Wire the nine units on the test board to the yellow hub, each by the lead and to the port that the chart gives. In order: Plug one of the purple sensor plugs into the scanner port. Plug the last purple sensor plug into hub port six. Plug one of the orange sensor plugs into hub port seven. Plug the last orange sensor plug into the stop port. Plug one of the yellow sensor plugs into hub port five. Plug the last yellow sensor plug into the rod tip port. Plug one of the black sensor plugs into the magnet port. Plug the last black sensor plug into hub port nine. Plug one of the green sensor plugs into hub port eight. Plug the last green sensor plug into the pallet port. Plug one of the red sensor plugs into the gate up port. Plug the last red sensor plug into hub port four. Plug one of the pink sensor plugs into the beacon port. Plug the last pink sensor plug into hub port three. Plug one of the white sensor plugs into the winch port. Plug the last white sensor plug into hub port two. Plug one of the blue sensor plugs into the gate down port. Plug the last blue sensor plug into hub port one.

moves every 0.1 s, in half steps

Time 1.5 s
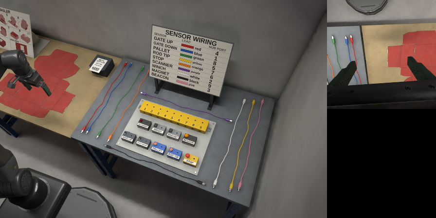C558 R326758444500600500406500534110e317667358

R501498497
B501498500
B502491500
R502500499 B504482500
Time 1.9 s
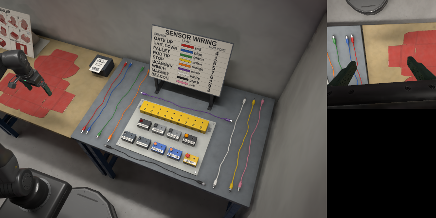C558 R327758444500600500406500534110e319667358

B507472500
B509463500
B511456500
B512449500
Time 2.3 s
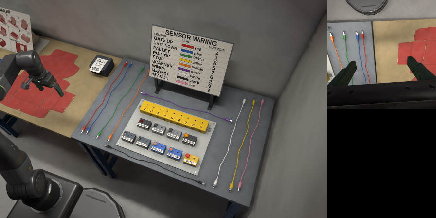C558 R345758442500600500406500534110e334667356

B514443500
B515438500
B516435500
B517433500
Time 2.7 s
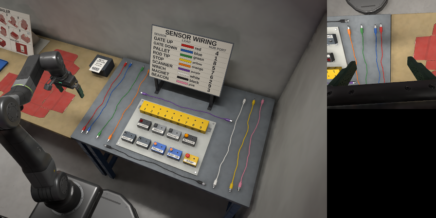C558 R372758439500600500406500534110e360667353

B517431500
B517431500
B516433500
B516436500
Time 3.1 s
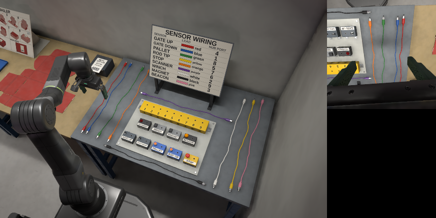C558 R402758436500600500406500534110e390667350

B515440500
B514444500
B512451500
B510458500
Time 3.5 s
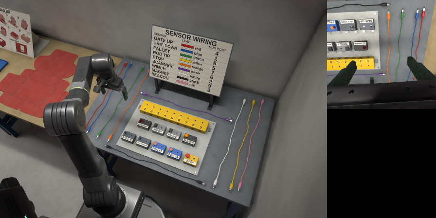C558 R426758434500600500406500534110e414667348

B508466500
B506474500
B504484500
B502493500
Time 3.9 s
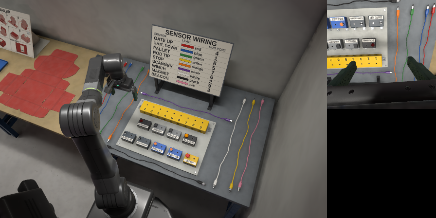C558 R436758433500600500406500534110e426667346

hold
hold
hold
hold
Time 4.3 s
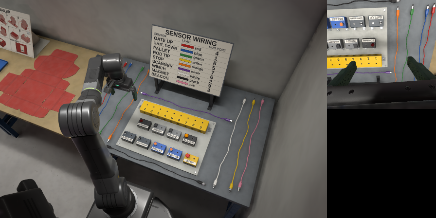C558 R435758433500600500406500534110e426667346

R510508522500514504462
R516520546500530512460
R523538563498556522460
R527550565499580530460
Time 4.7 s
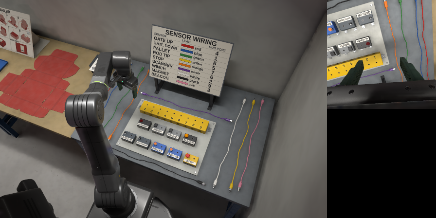C558 R438764443489599500421491561067e428670356

R532564569498590533460
R533574576497592536476
R532584583496592539500
R532588583496592541500
